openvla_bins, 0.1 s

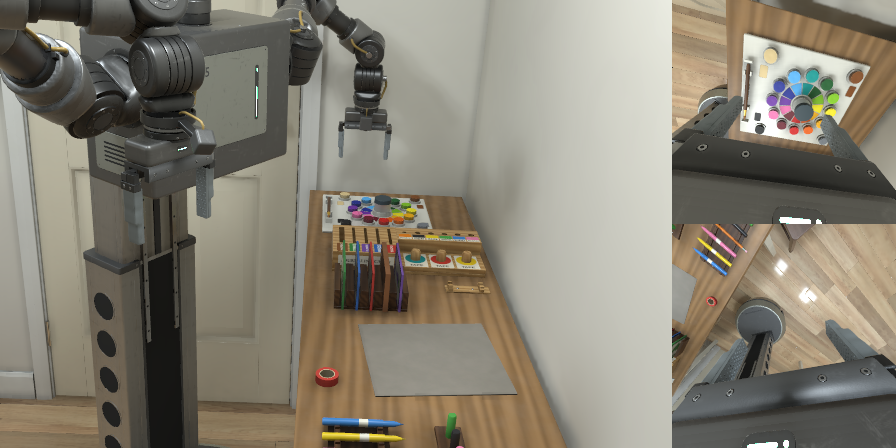R -220 -5 1074, -5 92 39, -59 29 -75, 110. L 74 -191 2169, -5 92 39, 100 5 2, 110. Base. Camera 833, 5 -92 -39

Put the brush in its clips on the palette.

128 128 128 128 128 128 255 130 126 128 128 128 128 255 128 128 128
